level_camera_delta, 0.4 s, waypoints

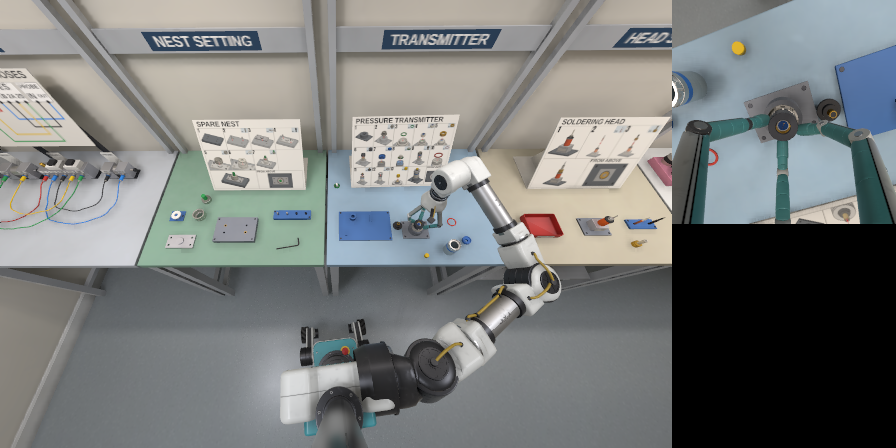R 326 852 431, 0 100 1, -66 -1 75, 30, tips 0 -27 199, 11 18 198, -15 6 198. Base. Camera 1775, -1 90 45, 100 1 0

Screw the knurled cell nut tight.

R499501497499431499508t500496500i509501501m494504500
